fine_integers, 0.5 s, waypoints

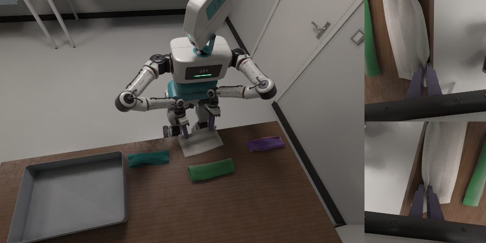R 360 -112 829, 45 19 -87, 87 14 48, 8. L 328 65 830, 49 -2 -87, -86 -14 -48, 9. Base. Camera 852 -302 1888, -49 15 -86, 19 98 6
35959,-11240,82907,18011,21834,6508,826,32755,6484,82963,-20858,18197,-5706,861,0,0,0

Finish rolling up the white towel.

35649,-11396,84930,19681,22891,4391,507,33240,6718,84891,-22301,19865,-4140,538,4,1,0
